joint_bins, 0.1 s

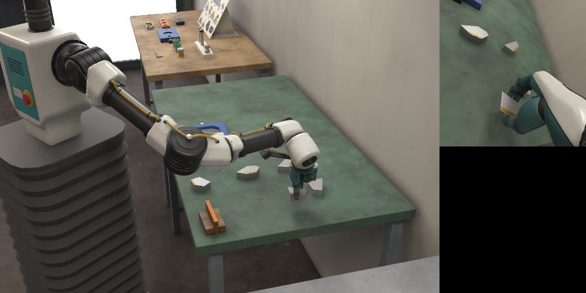R joints 7 62 71 91 -64 -55, 406 -573 75, 0 0 -100, 86 52 0, 27, tips 15 25 124, 24 68 125, 7 67 126, -10 41 57, -22 42 51. Torso joints 440. Base. Camera -645 -1287 918, 63 61 -48, 69 -73 -3

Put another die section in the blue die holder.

127 128 128 129 128 128 34 128 128 128 128 128 128 128 128 128 128 128 128 128 128 128 128 126 128 130
